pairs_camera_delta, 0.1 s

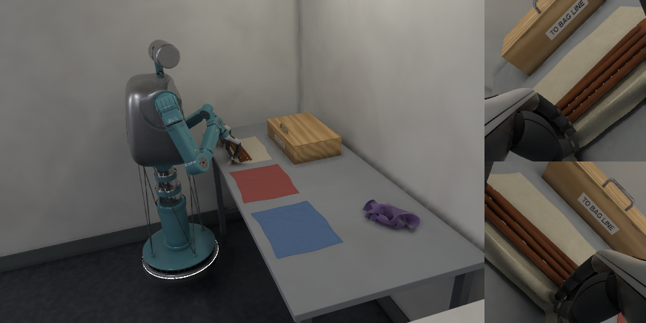R -52 -31 2184, -4 91 41, 96 -8 27, 0, tips 14 43 122, 20 53 124, 4 52 123. L -106 -113 2360, -3 91 42, -96 9 -27, 0, tips 17 -41 123, 22 -54 124, 5 -51 123. Base. Camera 963, -8 -89 -44

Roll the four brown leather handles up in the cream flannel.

R: position x=+1 y=-6 z=-2 rotation rx=-0.5 ry=-1.0 rz=+2.1 thumb thumb_x=+5 thumb_y=+30 thumb_z=-17 index index_x=+0 index_y=-20 index_z=-11 middle middle_x=+1 middle_y=-9 middle_z=-4 | L: position x=+2 y=-6 z=-3 rotation rx=-0.8 ry=-0.9 rz=+2.1 thumb thumb_x=+4 thumb_y=-32 thumb_z=-18 index index_x=-3 index_y=+22 index_z=-11 middle middle_x=+0 middle_y=+7 middle_z=-4 | base forward=+0 left=+0 turn_left=+0.0
